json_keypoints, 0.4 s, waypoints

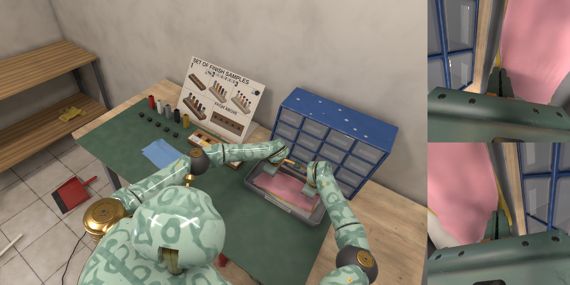R 697 -152 42, 39 -2 -92, 92 -3 39, 2. L 698 8 42, 39 -2 -92, -92 2 -39, 2. Base. Camera -14 -140 884, 58 38 -72, 59 -80 5
{"right": {"points": [650.6, -150.0, 153.0, 686.6, -151.8, 38.0, 707.3, -152.4, 46.7]}, "left": {"points": [651.1, 10.4, 152.5, 687.4, 8.7, 37.6, 708.1, 8.3, 46.4]}, "base": [0.0, 0.0, 0.000]}

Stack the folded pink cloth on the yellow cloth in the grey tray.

{"right": {"points": [650.3, -150.3, 152.8, 682.2, -152.0, 36.1, 711.2, -152.9, 48.2]}, "left": {"points": [651.6, 10.6, 152.7, 683.3, 8.9, 35.9, 712.3, 8.3, 48.1]}, "base": [0.1, -0.4, 0.000]}
